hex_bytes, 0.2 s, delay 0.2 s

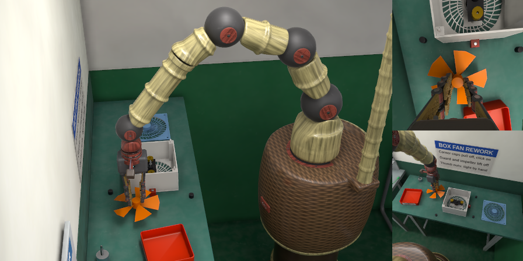R -196 1268 1384, 1 100 0, 100 -1 7, 26. Base. Camera 1344, 0 59 81, 100 0 0

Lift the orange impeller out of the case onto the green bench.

804805865800800800DDD800800800
